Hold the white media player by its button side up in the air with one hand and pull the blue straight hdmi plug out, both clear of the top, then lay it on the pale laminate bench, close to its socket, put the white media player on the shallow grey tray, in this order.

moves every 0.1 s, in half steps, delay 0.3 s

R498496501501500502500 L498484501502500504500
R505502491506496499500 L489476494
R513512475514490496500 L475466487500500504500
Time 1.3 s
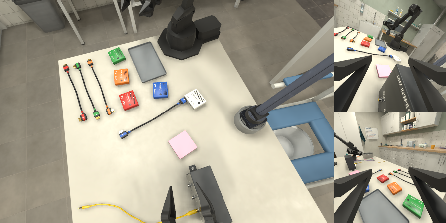C567 R466604388464507407407497536066 L511616248494508599592461509066

R523522459522480490500 L458450480499500507500
R533530448527474486500 L447434476498500510471
R538534443529468482500 L451414489495504513500
R540536442531466482500 L462394508494510520500
R542538442533466481500 L476384530490514526500
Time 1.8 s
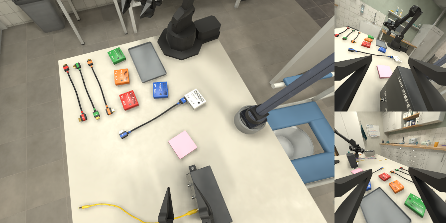C567 R468606385470514406405499530066 L507613246494509599592461509062

R543538443535468484500 L489382549487518530500
R543536445536468488500 L498400563485520529500
R542534448538468492500 L500432568485520524500
R541532451539468498500 L502454573484520523500
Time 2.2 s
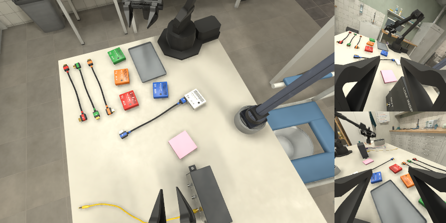C567 R475612376490532406401507513066 L501604247498513599593465506037

R535528451538468502500 L503470575486520522500
R532524450540470506500 L502486578485520520500
R533524446539470509500 L503494580484520518500
R537522441537470514500 L504492577484520518500
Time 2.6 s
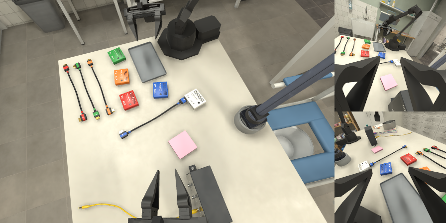C567 R482618368508550414401513498066 L501596257507523597597475498037

R540518438536470517500 L504490573486518517500
R547518433534470517500 L505488559490516516500
R551522429534468517500 L504488549492512512500
R560524420531466519500 L504486533
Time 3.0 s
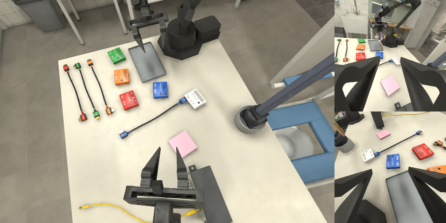C567 R488623360520567428402514486066 L501596268516532593598482490037

R570524411528464523500 L503486521499504507500
R582520406524462524500
R595512400516460526500
R607506397509460525500
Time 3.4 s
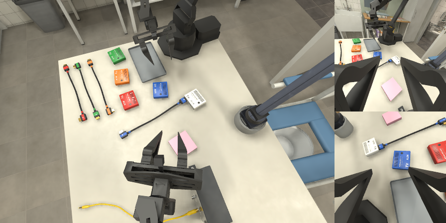C567 R497628350524581447404511473066 L502596275520538590598486484037

R614504398503462521500
R604522414500470515500
R579552438500478511500
R551568462
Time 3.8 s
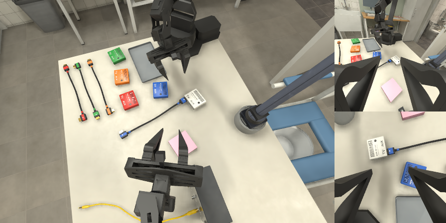C567 R511631336523589461410504456066 L503596276520538590598487484037

R528566474
R516550486500498500500
R508530494
hold
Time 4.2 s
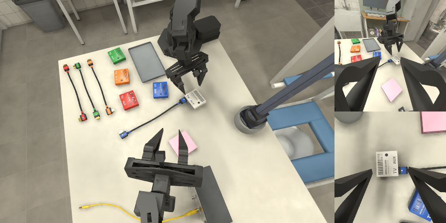C567 R524639327522591464416499446066 L503596276520538590598487484037

hold
R504502498
R508504490497502499500
R514506478496504500500
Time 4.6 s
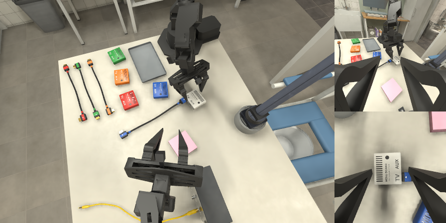C567 R525643326522591464416499446066 L503596276520538590598487484037

R521508469493504499500
R522508461490504498500
R520512462
R516516467 L497486503
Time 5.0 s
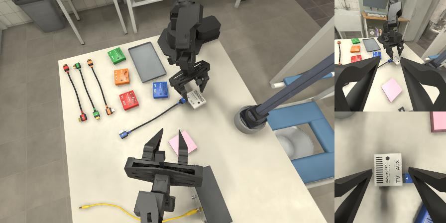C567 R526645325522591464415499447066 L503596276520538590598487484037

R512518473
R509516476
R507510481
hold
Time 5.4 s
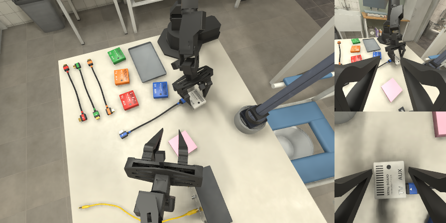C567 R529648321522589461415499448066 L503596276520538590598487484037

hold
hold
R501492488496500502460
R501492488496500502460
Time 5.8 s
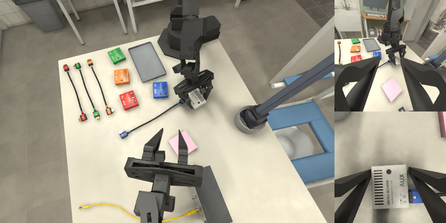C567 R529650320522589461414499448066 L502596276520538590598487484037

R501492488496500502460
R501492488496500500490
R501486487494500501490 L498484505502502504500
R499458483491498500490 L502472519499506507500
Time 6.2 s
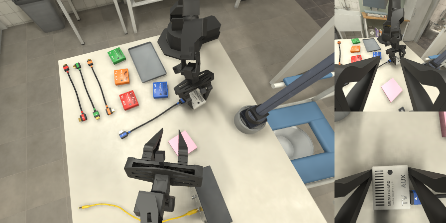C567 R530651320522590462414499448059 L502596276520538590598487484037

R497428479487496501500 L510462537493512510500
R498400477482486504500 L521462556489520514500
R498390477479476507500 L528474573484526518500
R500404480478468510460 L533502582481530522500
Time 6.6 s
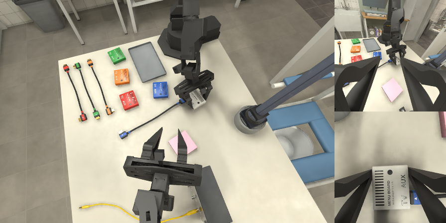C567 R530649320522590462415499447059 L502595277521540589598488482037

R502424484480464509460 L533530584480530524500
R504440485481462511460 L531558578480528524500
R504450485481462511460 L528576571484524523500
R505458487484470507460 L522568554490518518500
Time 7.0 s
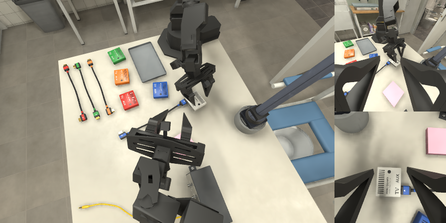C567 R530637318525588459424491435053 L506595289529551581595494469037

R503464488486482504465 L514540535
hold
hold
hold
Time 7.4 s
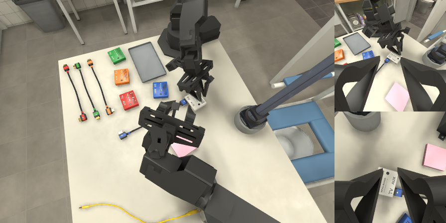C567 R531634318528587459438484423017 L510608297533560573591499459037

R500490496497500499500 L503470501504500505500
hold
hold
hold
